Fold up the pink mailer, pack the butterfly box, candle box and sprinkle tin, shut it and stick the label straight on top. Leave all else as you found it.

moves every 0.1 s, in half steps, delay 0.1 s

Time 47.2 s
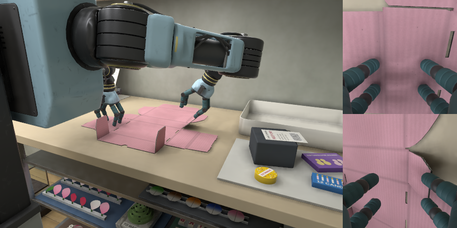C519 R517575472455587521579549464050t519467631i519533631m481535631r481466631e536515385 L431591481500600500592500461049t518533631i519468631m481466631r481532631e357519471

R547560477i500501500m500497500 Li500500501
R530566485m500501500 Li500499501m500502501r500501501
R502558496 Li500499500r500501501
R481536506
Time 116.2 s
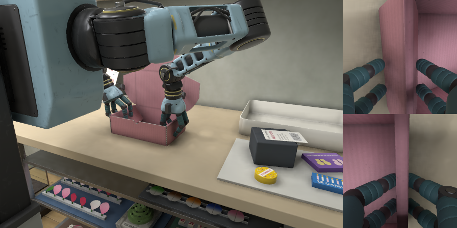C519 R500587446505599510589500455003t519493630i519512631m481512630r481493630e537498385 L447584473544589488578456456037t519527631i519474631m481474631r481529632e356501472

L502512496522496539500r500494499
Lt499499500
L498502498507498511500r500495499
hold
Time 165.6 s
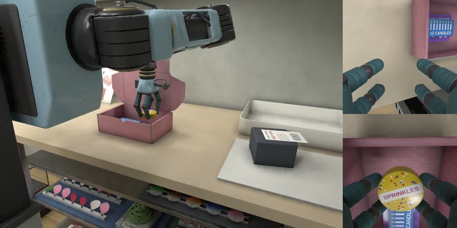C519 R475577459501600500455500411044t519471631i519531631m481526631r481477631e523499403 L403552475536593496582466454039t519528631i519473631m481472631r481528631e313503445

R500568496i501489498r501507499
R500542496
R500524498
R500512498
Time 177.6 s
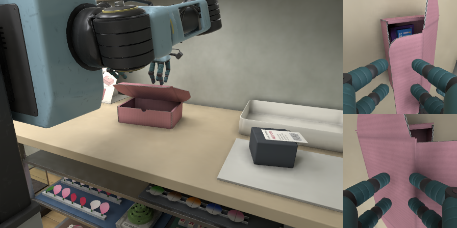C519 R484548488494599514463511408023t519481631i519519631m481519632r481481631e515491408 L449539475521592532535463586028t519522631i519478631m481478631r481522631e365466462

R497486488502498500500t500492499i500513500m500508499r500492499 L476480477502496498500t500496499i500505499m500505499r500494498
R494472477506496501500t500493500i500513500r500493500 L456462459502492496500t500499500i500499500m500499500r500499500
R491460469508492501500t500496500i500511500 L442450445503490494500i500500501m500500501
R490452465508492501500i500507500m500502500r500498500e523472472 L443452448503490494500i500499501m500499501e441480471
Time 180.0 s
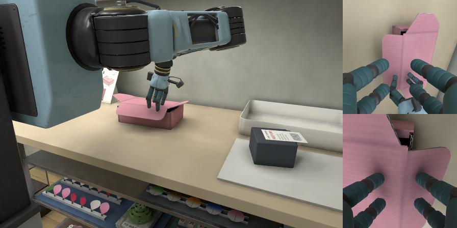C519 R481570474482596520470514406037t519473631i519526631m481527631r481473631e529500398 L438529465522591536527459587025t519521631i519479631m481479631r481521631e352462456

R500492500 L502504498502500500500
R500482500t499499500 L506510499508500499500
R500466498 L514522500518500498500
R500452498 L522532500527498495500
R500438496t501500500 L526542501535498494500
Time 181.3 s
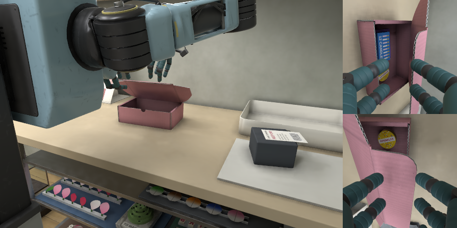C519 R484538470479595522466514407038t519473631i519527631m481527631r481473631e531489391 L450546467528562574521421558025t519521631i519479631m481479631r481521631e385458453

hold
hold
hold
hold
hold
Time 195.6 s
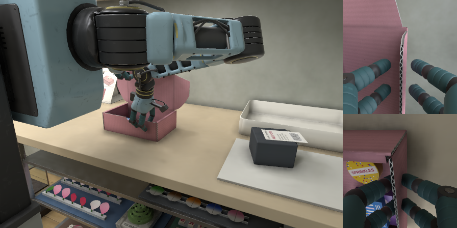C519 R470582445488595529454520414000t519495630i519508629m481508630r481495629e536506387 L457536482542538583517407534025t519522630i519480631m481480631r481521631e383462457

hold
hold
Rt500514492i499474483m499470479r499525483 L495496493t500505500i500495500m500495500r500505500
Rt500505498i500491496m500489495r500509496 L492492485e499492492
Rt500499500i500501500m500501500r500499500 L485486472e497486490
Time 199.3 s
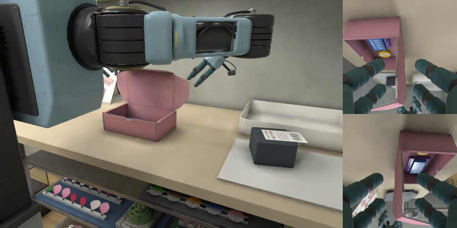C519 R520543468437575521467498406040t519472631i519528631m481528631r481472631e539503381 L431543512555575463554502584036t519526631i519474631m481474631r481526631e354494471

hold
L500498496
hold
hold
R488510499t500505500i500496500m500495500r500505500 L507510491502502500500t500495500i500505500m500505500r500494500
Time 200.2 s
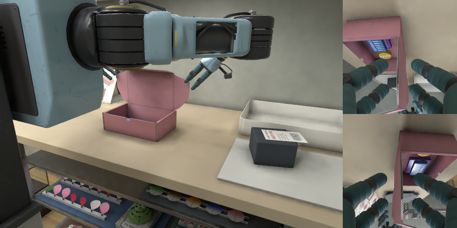C519 R516547469438575521467499406031t519477631i519524631m481524631r481477631e539504381 L434547509554575463555502583026t519521631i519478631m481479631r481520631e355495471

R463544510t500505500m500496500r500504500 L529542477t500495500i500504500m500505500r500494500
R471532507t500505500i500496500m500496500r500504500 L522532480t500495500i500504500m500505500r500494500
R479522504t500505500m500496500r500504500 L516522486502500498500t500495500i500504500m500505500r500494500
R488512501t500505500i500496500m500496500r500504500 L509512491t500495500i500504500m500505500r500494500
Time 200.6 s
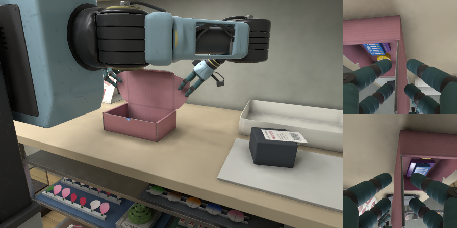C519 R510554471438575521467499406020t519484631i519520630m481519631r481481631e538506382 L439554506554575463555502583015t519515631i519483631m481484631r481513631e356498472

Rt500505500i500496500m500496500r500504500 Lt500495500i500504500m500505500r500494500
Rt500505500m500496500r500504500 L500502496500500500500t500495500i500504500m500505500r500494500
R496500498500502500500t500505500i500496500m500496500r500504500 L498500496500496500500t500495500i500504501m500505500r500495500
R495500489500520500500t500505500m500496500r500499500 L495500489500478500500t500495500i500499501m500505500e473486493
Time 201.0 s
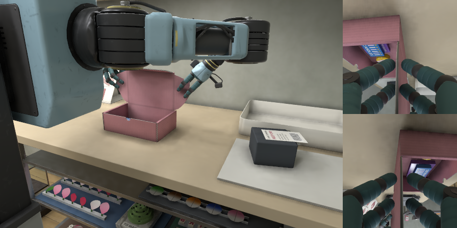C519 R509556471438575521467499406011t519489631i519516630m481515631r481485631e538507383 L440555505554575463555501583006t519509631i519487631m481489631r481507632e357499472

R492500483500542500500t500505500i500496501m500502501 L490498483500456500500t500497498i500504498m500506497r500494497
R489498475500560500500t500504500 L487498472500440502500t500490494i500517491m500518490r500481489
R483496470500570500500t500500499i500496500m500503500 L488498466500430502500t500482488i500530481m500531479r500469478
R477496469500580498500t500499500i500495500 L490498465500420502500t500477485i500533477m500537473r500465472e429468466
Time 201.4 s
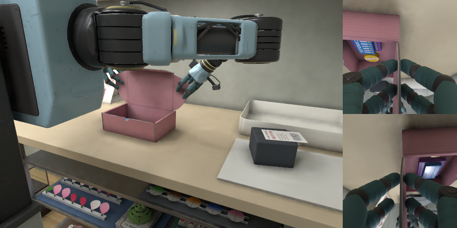C519 R508556469445576535445499416002t519494631i519512631m481515631r481484631e541506375 L439556503561576478533501594000t519505630i519491629m481491631r481504631e348495470

R471496473500588500500i500495500 L496498463502412500500i500531478e439466465
R466496476502588500500i500495500 L500498462500412498500i500530479e469454472
R464496482502582502500t500503499i500499500m500499500 L506498460500416498500e492446481
R463498488500580502500t500513494i500486493m500484494r500515494 L510500463498420498500e509460493
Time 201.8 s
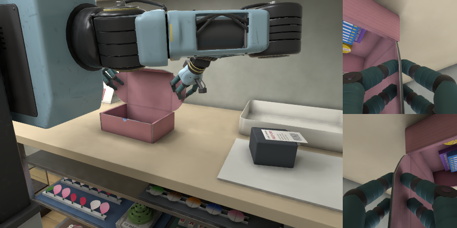C519 R506556465467577555415500448001t519491632i519508631m481517631r481484631e544501362 L438556499564577506490500600000t519505630i519492629m481491630r481504630e337489464

R465500492500582502500t500523487i500474483m500470484r500529485 L516500464498418500500e521498510
R464498498500586500500t500529481i500467475m500462476r500535477 L522500468500414498500e535528526
R464496502502588500500m500469480r500524483 L525498475502412498500e556546538
R465496508504584500500m500471481e473506602 L528498479504416496500e574560544
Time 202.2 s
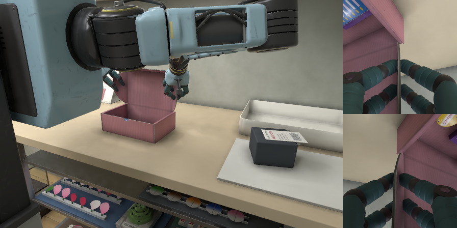C519 R500556464499577564400500498000t519493631i519505630m481509629r481496627e543499365 L440556492552577538441500581000t519505629i519492629m481492630r481504630e339486464

R467496510504572498500t499526484i500467475m500473482r500525483e473552598 L528498483502428498500e572602542
R475498507502556498500e474594574 L522496484502444498500e557632532
R484498502500534500500e481590544 L509498491500466500500e532610516
Rm500475483r500526481 Le513562505
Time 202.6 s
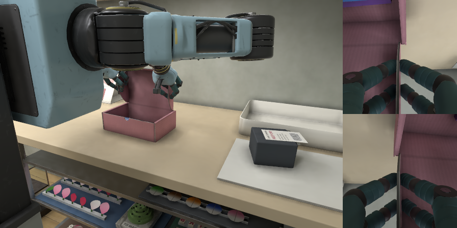C519 R496556465523576561406500535000t519493630i519506630m481507629r481494627e539505380 L444555491535576555416500554000t519504629i519492629m481493630r481505631e350500471

hold
L500500496
hold
Rt500523486i500469478m500476485r500524484 Lt500481488i500528481m500531477r500467475
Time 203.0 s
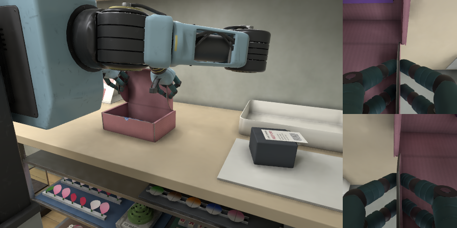C519 R495555465526576560409499541000t519493630i519506630m481508629r481495627e538511382 L444555490531576557412500548000t519504629i519492629m481493630r481505631e351508471

R500500498500494500500t500511495i500485492m500489495r500511494 L498500500498506500500t500491495i500514493m500515492r500483491
R504500496500486500500t500499500i500501500m500501500r500499500 L494500499498514500500t500501500i500499500m500499500r500501500
R509500495500474498500t500497500i500502500m500503500r500498500 L490500503500526500500t500503500i500497500m500497500r500503500
R513500493498464498500t500496500i500504500m500504500r500496500 L487500505500536502500t500504500i500496500m500496500r500504500
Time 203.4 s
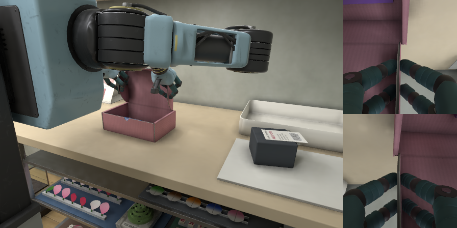C519 R495555465524576561408499538000t519492631i519507630m481508629r481494627e539511380 L444555491533576556413501550000t519506630i519491629m481492630r481506631e350508471

R517500494498454500500t500486500i500515500m500514501r500485502 L485500510500546502500t500514500i500486500m500487500r500515499
R521500494498448500500t499476499i500522500m500520501r500472502 L482500514500552500500t500525500i500479501m500480500r500526498
R523500494500444500500t499476498m500516501r500479503 L482500516500556500500t500526499i500484501r500522499
R525500497500442500500t500487499i500512500m500510501r500490502e512484441 L482500518500558500500t500518499i500490501m500489500r500512500
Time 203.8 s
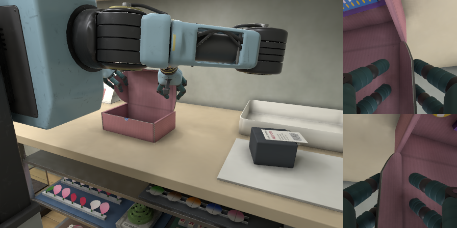C519 R498556464510576564401500515025t519478631i519519631m481520630r481480629e542511371 L442555492545576547428500569025t519520630i519480630m481481631r481520631e341508467

R524498499502444502500t500499500r500498501 L486500519498556500500t500503501r500503501
R524496503502448502500t500504501 L488498519500552498500t500496501
R520498502502458500500t500504501 L490498515500542498500t500494501r500499500
R514498502500468500500m500501500 L493498511500532498500m500499500
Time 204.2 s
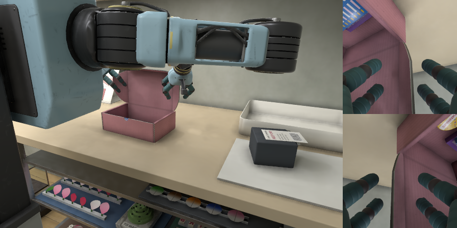C519 R502556464486576564402499479046t518468631i519530631m481530631r481470631e544509362 L440556495559576527457501590047t519533631i519470631m481470631r481531631e333507463

R506498501500480500500 L495498506500520500500
R502498498t500501500
R503496490502494498500 L490494497502508500500
R508490479502490498500 L479490494502510498500
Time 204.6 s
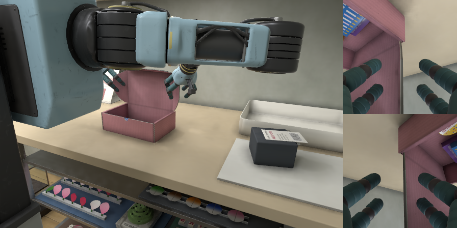C519 R503555465478576562405499468045t518469631i519530631m481530631r481470631e544508360 L439555496562576520468501595045t519531631i519470631m481470631r481531631e332507463

R519480458504480496500 L455480491504520496500
R531470437506470497500 L431470486506530497500
R539468436509458495500 L424468492510542497500
R540474448513448495500 L434474499513552495500
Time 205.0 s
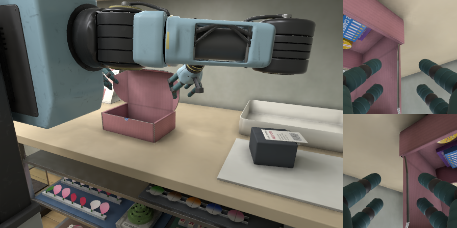C519 R507552458472575561410502457045t518469631i519530631m481530631r481470631e544508353 L431552495565574514480499598045t519531631i519470631m481470631r481531631e326507458

R538486480515436494500 L462486518515564492500
R535498510517426492500 L486500535515574492500e527504525
R534506536517424492500 L509508549517576490500
R533510550517428492500 L520510558517572492500
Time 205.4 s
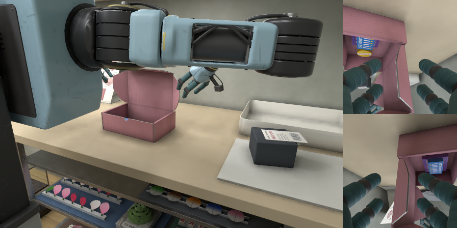C519 R512550454457572554428508431045t518469631i519530631m481530631r481470631e544508348 L425550496570572498511492599045t519531631i519470631m481470631r481531631e323507456

R529506549515448494500 L524506553513552493500
R521502545508470497500 L523502543509530495500
R513498530 L515498526
L507498511
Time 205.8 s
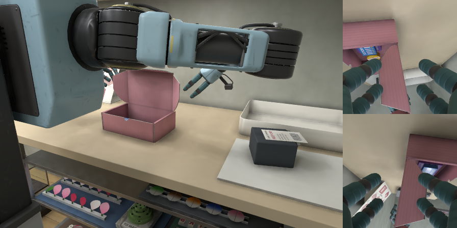C519 R517551463441569542456516412045t518469631i519530631m481530631r481470631e544511362 L429551506569570479544483588045t519531631i519470631m481470631r481531631e334509464

hold
hold
hold
R487500507500506500500 L520498502498504502500
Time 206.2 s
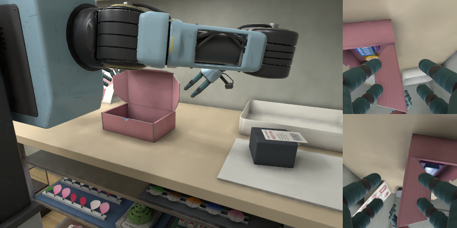C519 R518551464442569542456517412045t518469631i519530631m481530631r481470631e543511364 L430551507569569479544483588045t519531631i519470631m481470631r481531631e336509465

R475500509498508500500 L538498502498508502500
R463500506498508502500 L542498488498508502500
R460500496 L531498473
R453498491 L522498460
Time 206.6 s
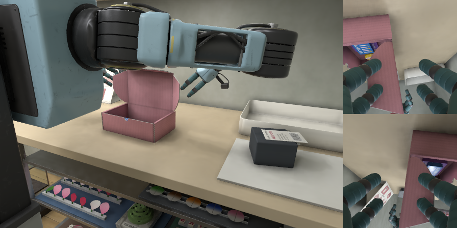C519 R514551466443570543453516413045t518469631i519530631m481530631r481470631e543511365 L435551507567570476547484587045t519531631i519470631m481470631r481531631e341509468

R449496490e500494496 L521496458
R448496496e499494508 L524498460
R451498507e498492516 L530498465
R454500515e495500524 L535500472
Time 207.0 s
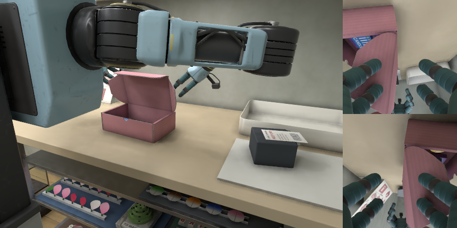C519 R506551465443570544453516413045t518469631i519530631m481530631r481470631e544510364 L439551501567570476547484587045t519531631i519470631m481470631r481531631e341509467

R460498520m500501500e495502530 L537498478m500499501
R472498513e495502524 L526498487
R485498506 L513500491
hold
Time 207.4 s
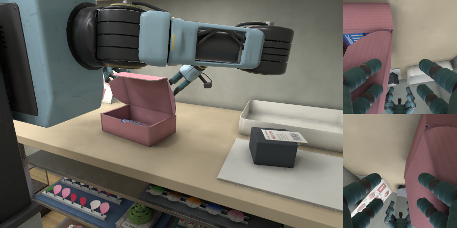C519 R500551467443570543453515413045t518469631i519530631m481530631r481470631e543510367 L444551498567570476547484587045t519531631i519470631m481470631r481531631e343509468

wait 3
Lm500499500
hold
hold
R492500503t500505500i500496500m500495500r500505500 L509498493t500495500i500505500m500505499r500495500
R483500508 L519500488
R476500514t500505500i500496500m500495500 L526500487i500505500m500505500
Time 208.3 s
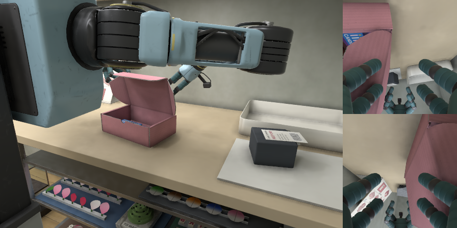C519 R499551468443570544453515413043t518470631i519530631m481530631r481470631e543510368 L445551497567570476547484587043t519530631i519470631m481470631r481530631e343509469

R476502514502500498500t500505500i500496500m500495500r500504500 L525502489t500496500i500505500m500504500r500495500
R481504506506500497500i500496500m500495500r500504500 L515504488506500497500t500500501i500501500m500500501r500499500
R485506492513500493500i500496500 L502506482513500493500t500494499i500510498m500509498r500490498
R484508476519500488500t500504499i500494499m500494499r500506499 L489508473519500490500t500486496i500521493m500520493r500479493
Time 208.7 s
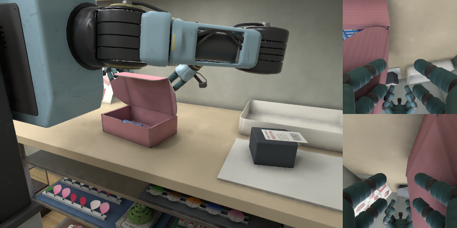C519 R496552470443570544453517413032t518477631i519525631m481524631r481476631e542510371 L449551496568570476547484586032t519525631i519476631m481476631r481525631e346509469

R482510466526500485500t500509498i500488497m500487496r500513497 L480510464526500487500t500481493i500527489m500526489r500473489
R477514457530500483500t500499500i500500501m500501500r500500501 L475514457530500483500t500503501i500495502m500495502r500505502
R475520453534500482500t500497501r500497501 L473520455534500480500
R473526451539500478500m500509502 L473528453539500478500t500511504m500483506
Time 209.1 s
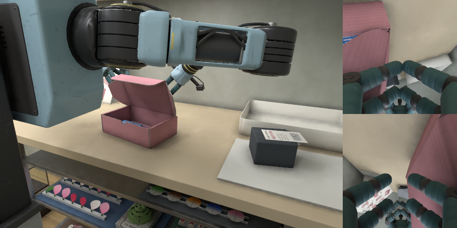C519 R493553466449567553454531417018t518483630i519517629m481515629r481484630e544510364 L447553491572568486546469583000t519511627i519495625m481493626r481507626e338510466

R473534451543500477500m500507502 L473534451543500477500m500487503
R471542451545500477500i500501500m500505501 L475542451545500475500m500491502
R473546455547500477500 L477546453545500475500r500501500
R474548461545498477500 L480548460543500477500i500499500
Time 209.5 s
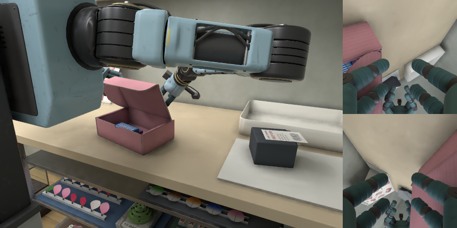C519 R489559459458559569460556427028t518478631i519522631m481523632r481478631e544512353 L443559484581559501540444573027t519522631i519479631m481475632r481522631e327511459

R479544468538498480500m500501500 L481544468537502478500m500499500
R486530478526498487500 L478530481524502484500m500502499
L470516501m500504499
Rm500499500 L458504518m500504499
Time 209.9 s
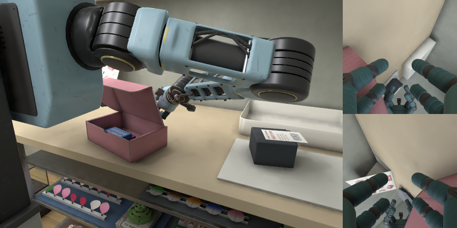C519 R486566453463547580468575442028t518478631i519522631m481524632r481478631e543518346 L440566479588547513532425558028t519522631i519478631m481473632r481522631e322514454

R500500498502500498500 L451498527500500502500m500504499
Rm500498499 L440490532496500504500
L432480535491500505500
L440476530492500503500
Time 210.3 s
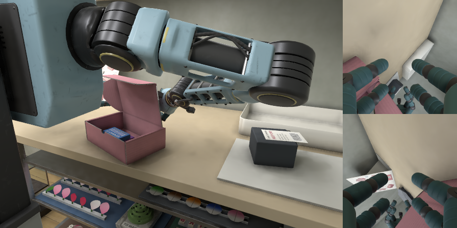C519 R486566453463545581469576443028t518478631i519522631m481524632r481478631e542519345 L433566482588546513531424557028t519522631i519478631m481477631r481522631e317512449

Rm500499500 L462482516
hold
hold
hold
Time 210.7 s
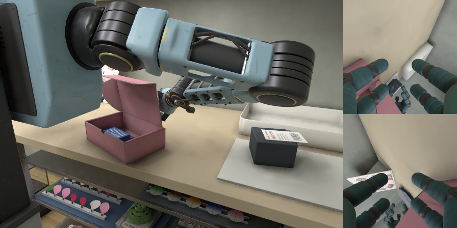C519 R486566453463545581469576443028t518478631i519522631m481522631r481478631e542519345 L424563486587548511533427560028t519522631i519478631m481478631r481522631e314510445

hold
L503482488493496513500t500506500i500494500m500494500r500506500
L508464481487492527500t500518500i500482500m500482500r500518500
L515440471481482546500t500518500i500481500m500481500r500519500
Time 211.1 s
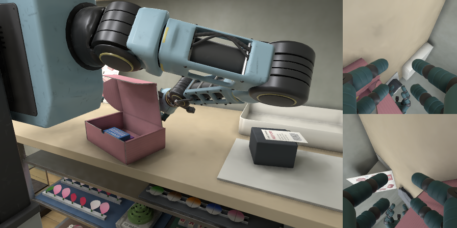C519 R486566453463545581469576443028t518478631i519522631m481522631r481478631e542519345 L424563486586550511534428561030t519523631i519477631m481477631r481523631e314510445

L520424468477472560500t500513500
Re500502502 L530424461476466570500e570472578
L545434453478466572500
L569458441482472570500
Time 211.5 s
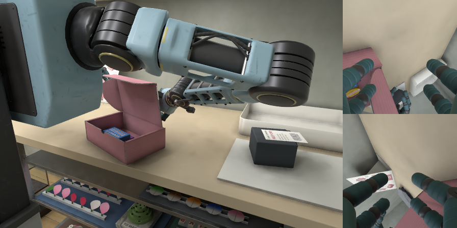C519 R486566453463545581469576443028t518478631i519522631m481522631r481478631e542519345 L427553480566574512544449574065t519541631i519460631m481460631r481540631e318507451

L590486431487480565500
R500500498 L605508423491486561500
L614522418492488557500
L601522424495490548500e702474528
